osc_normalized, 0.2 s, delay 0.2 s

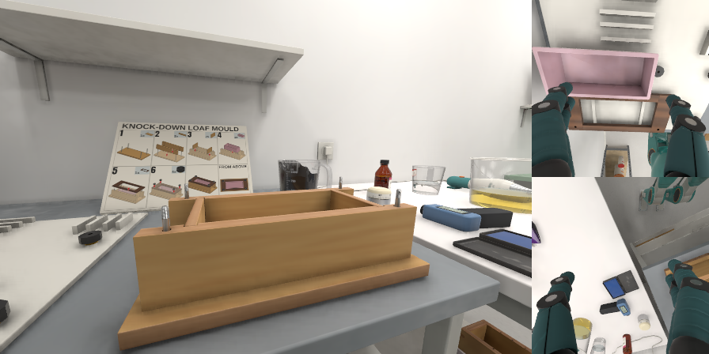R 317 -370 257, 0 -1 -100, 1 100 -1, 126, tips 0 -75 146, 12 74 147, -12 74 147. L 345 594 153, 0 -1 -100, 37 -93 1, 126, tips 0 75 145, 12 -74 147, -12 -74 147. Base. Head 7 9. Camera 196 11 173, 98 11 -15, 12 -99 0

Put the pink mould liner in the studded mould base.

[0.000, 0.000, 0.000, 0.000, 0.000, 0.000, -1.00, 0.000, 0.000, 0.000, 0.000, 0.000, 0.000, 0.000, 0.000, 0.000, -0.005, 0.036, -0.104, 0.000, 0.000, 0.000, -0.99, 0.000, 0.000, 0.000, 0.000, 0.000, 0.000, 0.000, 0.000, 0.000, 0.000, 0.000, 0.000, 0.000, 0.000]
